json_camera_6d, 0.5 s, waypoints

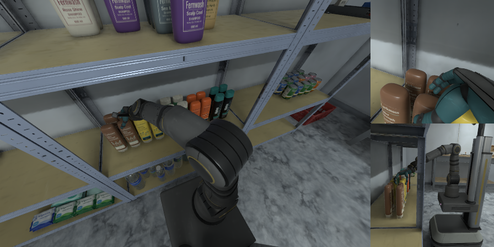R -297 -10 580, -58 64 49, -33 -74 58, 52, tips 13 7 105, 17 71 105, 3 72 106. Base. Camera 639, 0 -66 -75
{"arm": {"position": [-0.297, -0.010, 0.580], "rotation": [-0.743, -0.178, -0.645, -0.327, -0.744, 0.582], "gripper": 0.052, "thumb": [0.013, 0.007, 0.105], "index": [0.017, 0.071, 0.105], "middle": [0.003, 0.072, 0.106]}, "base": [0.000, 0.000, 0.000]}

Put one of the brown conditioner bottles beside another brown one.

{"arm": {"position": [-0.275, 0.024, 0.510], "rotation": [-0.723, -0.135, -0.678, -0.451, -0.651, 0.611], "gripper": 0.061, "thumb": [0.013, 0.002, 0.104], "index": [0.018, 0.075, 0.105], "middle": [0.003, 0.076, 0.105]}, "base": [0.000, 0.000, 0.000]}
